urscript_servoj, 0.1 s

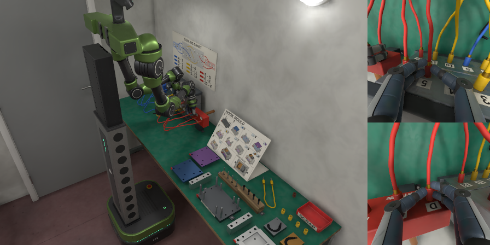R joints -32 17 78 -24 -106 -63, 500 29 949, 3 25 -97, -3 97 25, 6, tips 0 -11 142, 12 11 146, -12 13 146. L joints -5 6 101 -27 -105 -91, 501 199 994, 5 -25 -97, 0 97 -25, 6, tips 0 12 143, 12 -11 146, -12 -13 146. Torso joints 792. Base. Camera -521 -1490 2150, 44 69 -57, 84 -54 -1
servoj([-0.5624, 0.2944, 1.3694, -0.4125, -1.8509, -1.0964]) # right
rq_move(242) # right
set_thumb([0.000, -0.011, 0.142]) # right
set_index([0.012, 0.011, 0.146]) # right
set_middle([-0.012, 0.013, 0.146]) # right
servoj([-0.0862, 0.1006, 1.7580, -0.4674, -1.8272, -1.5931]) # left
rq_move(242) # left
set_thumb([0.000, 0.012, 0.143]) # left
set_index([0.012, -0.011, 0.146]) # left
set_middle([-0.012, -0.013, 0.146]) # left
set_torso([0.792])
set_base([0.000, 0.000, 0.0000])

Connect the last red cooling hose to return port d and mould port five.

servoj([-0.5592, 0.2999, 1.3676, -0.4146, -1.8437, -1.0942]) # right
rq_move(255) # right
set_thumb([0.000, 0.016, 0.125]) # right
set_index([0.012, -0.014, 0.132]) # right
set_middle([-0.012, -0.013, 0.133]) # right
servoj([-0.0877, 0.1072, 1.7553, -0.4673, -1.8197, -1.5865]) # left
rq_move(255) # left
set_thumb([0.000, -0.017, 0.125]) # left
set_index([0.012, 0.016, 0.131]) # left
set_middle([-0.012, 0.013, 0.133]) # left
set_base([0.000, 0.000, 0.0002])
